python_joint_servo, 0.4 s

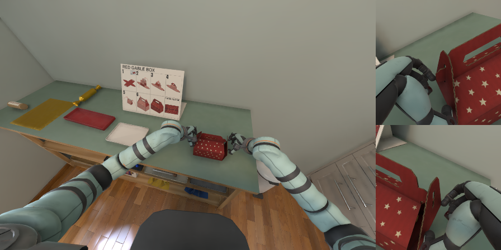R joints 17 37 -23 119 50 -81 84, 459 -160 76, 6 44 -89, 99 -15 -1, 31, tips 13 9 91, 13 69 91, 5 37 62. L joints 39 24 -42 104 49 -80 82, 482 -1 77, -6 -40 -92, -99 14 0, 31, tips 13 -10 91, 13 -70 91, 5 -37 62. Torso joints 289. Base. Head 4 44. Camera 116 6 595, 66 6 -75, 8 -100 -1
right.servo_j([0.304, 0.650, -0.407, 2.085, 0.873, -1.413, 1.461])
right.gripper.move(0.031)
right.move_thumb(0.013, 0.009, 0.091)
right.move_index(0.013, 0.069, 0.091)
right.move_middle(0.005, 0.037, 0.062)
left.servo_j([0.672, 0.424, -0.733, 1.809, 0.859, -1.402, 1.427])
left.gripper.move(0.031)
left.move_thumb(0.013, -0.010, 0.091)
left.move_index(0.013, -0.070, 0.091)
left.move_middle(0.005, -0.037, 0.062)
torso.move(0.289)
base.move(0.000, 0.000, 0.000)
head.move(0.077, 0.761)

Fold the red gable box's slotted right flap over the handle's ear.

right.servo_j([0.348, 0.610, -0.446, 2.082, 0.849, -1.506, 1.511])
left.servo_j([0.672, 0.424, -0.732, 1.810, 0.859, -1.402, 1.427])
